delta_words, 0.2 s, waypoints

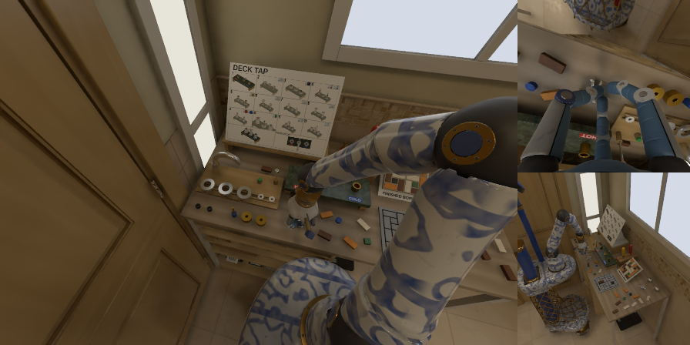R 131 676 305, 0 100 0, -90 0 44, 10, tips 0 -9 145, 14 6 146, -14 6 146. Base. Camera 751, 0 80 60, 100 0 0

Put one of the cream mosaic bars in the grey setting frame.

R right 63 near 14 cw 12 close 10t500502499i492498496m508498496 B500500500
